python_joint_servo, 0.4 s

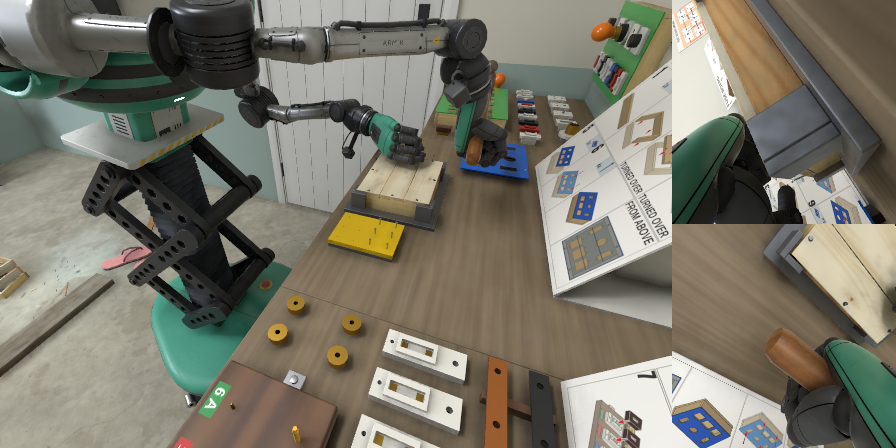R joints 93 -13 -83 25 74 -62 -140, 726 87 921, 88 14 -46, -48 16 -86, 0, tips 19 64 98, 21 42 63, 5 40 64, -9 36 60, -20 33 58. L joints 2 20 -9 116 28 -24 -95, 574 185 867, 94 28 -16, -28 96 4, 7, tips 17 -32 106, 18 -64 108, 6 -44 74, -10 -40 66, -21 -39 59. Torso joints 225. Base. Camera 645 -493 1185, -31 72 -62, 92 38 -2
right.servo_j([1.622, -0.235, -1.451, 0.443, 1.293, -1.075, -2.441])
right.gripper.move(0.000)
right.move_thumb(0.019, 0.064, 0.098)
right.move_index(0.021, 0.042, 0.063)
right.move_middle(0.005, 0.040, 0.064)
right.move_ring(-0.009, 0.036, 0.060)
right.move_little(-0.020, 0.033, 0.058)
left.servo_j([0.034, 0.350, -0.165, 2.017, 0.489, -0.417, -1.658])
left.gripper.move(0.007)
left.move_thumb(0.017, -0.032, 0.106)
left.move_index(0.018, -0.064, 0.108)
left.move_middle(0.006, -0.044, 0.074)
left.move_ring(-0.010, -0.040, 0.066)
left.move_little(-0.021, -0.039, 0.059)
torso.move(0.225)
base.move(0.000, 0.000, 0.000)

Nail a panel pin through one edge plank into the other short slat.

right.servo_j([1.621, -0.214, -1.438, 0.470, 1.305, -1.076, -2.435])
right.move_thumb(0.025, 0.081, 0.073)
right.move_index(0.022, 0.040, 0.063)
right.move_middle(0.005, 0.039, 0.063)
right.move_ring(-0.009, 0.038, 0.053)
right.move_little(-0.020, 0.035, 0.052)
left.servo_j([-0.105, 0.342, -0.041, 2.233, 0.471, -0.474, -1.622])
left.gripper.move(0.006)
left.move_thumb(0.017, -0.032, 0.107)
left.move_index(0.017, -0.062, 0.108)
base.move(0.000, 0.000, 0.001)
